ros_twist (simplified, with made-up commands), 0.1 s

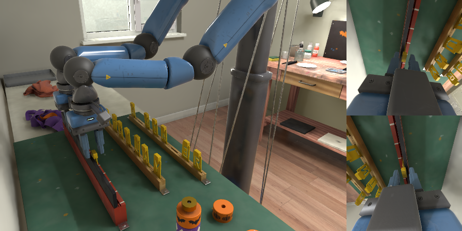R 624 -90 130, -1 0 -100, 100 0 -1, 29. L 625 90 130, -2 0 -100, -100 0 2, 29. Base. Camera 773 703 515, -51 -75 -42, -83 56 1

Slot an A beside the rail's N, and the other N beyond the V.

right_twist: {linear: {x: -0.083, y: 0.001, z: 0.065}, angular: {x: 0.00, y: 0.00, z: 0.00}}
right_gripper: {position: 0.029}
left_twist: {linear: {x: -0.088, y: 0.011, z: 0.058}, angular: {x: 0.00, y: 0.00, z: 0.00}}
left_gripper: {position: 0.029}
cmd_vel: {linear: {x: 0.000, y: 0.000}, angular: {z: 0.00}}
